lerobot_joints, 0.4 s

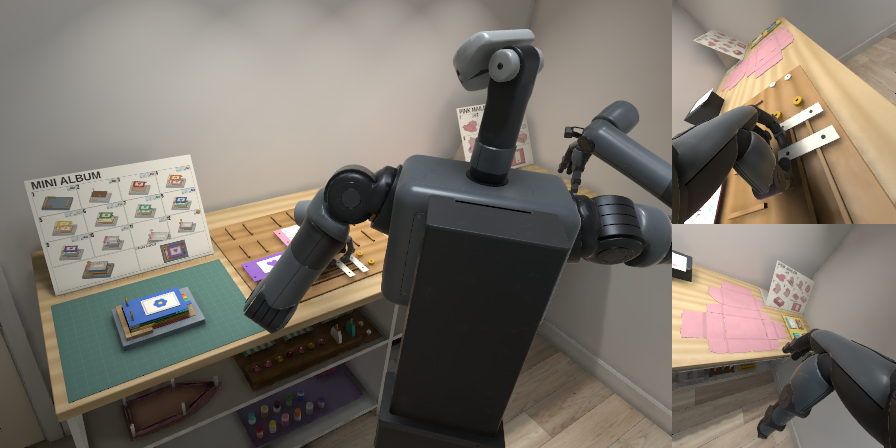R joints 27 79 -12 130 65 -82 50, 538 -282 338, 0 0 -100, 100 0 0, 96, tips 17 -13 122, 29 106 123, 6 107 125, -18 107 121. L joints -19 28 -1 122 43 -67 -25, 424 299 14, -1 0 -100, -84 55 1, 6, tips 17 -30 108, 25 -60 109, 6 -44 70, -13 -40 62. Torso joints 720. Base. Camera -700 115 847, 84 15 -52, 21 -97 7
{"right_j1.pos": 26.9, "right_j2.pos": 79.4, "right_j3.pos": -12.0, "right_j4.pos": 129.8, "right_j5.pos": 64.5, "right_j6.pos": -81.6, "right_j7.pos": 49.7, "right_grip.pos": 100, "right_thumb_x.pos": 16.8, "right_thumb_y.pos": -12.7, "right_thumb_z.pos": 121.9, "right_index_x.pos": 29.1, "right_index_y.pos": 106.0, "right_index_z.pos": 123.5, "right_middle_x.pos": 5.6, "right_middle_y.pos": 107.0, "right_middle_z.pos": 124.6, "right_ring_x.pos": -18.0, "right_ring_y.pos": 106.8, "right_ring_z.pos": 121.1, "left_j1.pos": -19.2, "left_j2.pos": 28.3, "left_j3.pos": -0.6, "left_j4.pos": 122.1, "left_j5.pos": 43.2, "left_j6.pos": -66.5, "left_j7.pos": -25.2, "left_grip.pos": 6, "left_thumb_x.pos": 17.4, "left_thumb_y.pos": -29.5, "left_thumb_z.pos": 107.6, "left_index_x.pos": 25.1, "left_index_y.pos": -59.7, "left_index_z.pos": 108.9, "left_middle_x.pos": 5.6, "left_middle_y.pos": -43.7, "left_middle_z.pos": 69.6, "left_ring_x.pos": -13.2, "left_ring_y.pos": -40.5, "left_ring_z.pos": 61.7, "t1.pos": 719.7, "forward.pos": 0.0, "left.pos": 0.0, "turn_left.pos": 0.0}

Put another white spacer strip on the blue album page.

{"right_j1.pos": 26.9, "right_j2.pos": 79.5, "right_j3.pos": -11.9, "right_j4.pos": 129.8, "right_j5.pos": 64.5, "right_j6.pos": -81.6, "right_j7.pos": 49.7, "right_grip.pos": 100, "right_thumb_x.pos": 16.8, "right_thumb_y.pos": -12.7, "right_thumb_z.pos": 121.9, "right_index_x.pos": 29.1, "right_index_y.pos": 105.9, "right_index_z.pos": 123.5, "right_middle_x.pos": 5.6, "right_middle_y.pos": 107.0, "right_middle_z.pos": 124.6, "right_ring_x.pos": -18.0, "right_ring_y.pos": 106.8, "right_ring_z.pos": 121.1, "left_j1.pos": -19.8, "left_j2.pos": 29.1, "left_j3.pos": 0.6, "left_j4.pos": 124.2, "left_j5.pos": 44.2, "left_j6.pos": -67.9, "left_j7.pos": -24.5, "left_grip.pos": 0, "left_thumb_x.pos": 18.5, "left_thumb_y.pos": -36.4, "left_thumb_z.pos": 105.2, "left_index_x.pos": 25.1, "left_index_y.pos": -53.6, "left_index_z.pos": 105.9, "left_middle_x.pos": 5.6, "left_middle_y.pos": -43.7, "left_middle_z.pos": 65.7, "left_ring_x.pos": -13.2, "left_ring_y.pos": -41.5, "left_ring_z.pos": 57.8, "t1.pos": 719.7, "forward.pos": 0.0, "left.pos": 0.0, "turn_left.pos": 0.0}
